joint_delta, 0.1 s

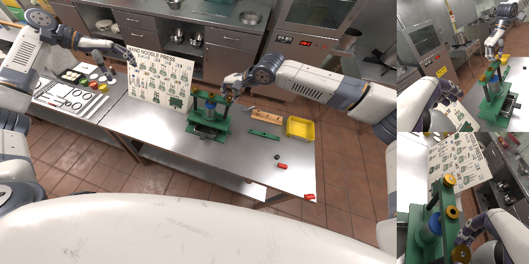R joints 80 33 -90 93 70 -50 20, 600 -45 1033, 0 0 -100, 71 70 0, 21, tips 11 28 124, 24 61 124, 7 66 125, -10 43 56, -22 42 51. L joints 54 58 -33 67 116 -88 -44, 566 376 1144, -14 -42 -90, -59 76 -26, 90, tips 15 6 124, 20 -99 125, 4 -99 125, -12 -99 121, -28 -99 105. Torso joints 808. Base. Head 9 58. Camera 117 12 1505, 52 8 -85, 16 -99 0

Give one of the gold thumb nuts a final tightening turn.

R499497499517426469625485t510531488i498489496m498483493r500500500l500500500 L501499499500499500501501t500500500i500499500m500501500l500501500 B500500500 E500500
